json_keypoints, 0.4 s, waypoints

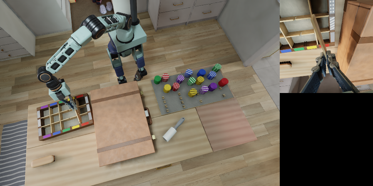R 442 -545 209, 42 2 -91, -3 100 1, 4. Base. Camera 872 -271 1116, -34 16 -93, 44 90 -1
{"arm": {"points": [391.3, -547.5, 317.5, 442.1, -556.6, 208.6, 441.4, -532.9, 208.8]}, "base": [0.0, 0.0, 0.000]}

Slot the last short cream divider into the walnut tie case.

{"arm": {"points": [348.6, -634.3, 217.8, 397.3, -650.4, 108.9, 399.9, -630.6, 109.0]}, "base": [0.0, -0.1, 0.000]}
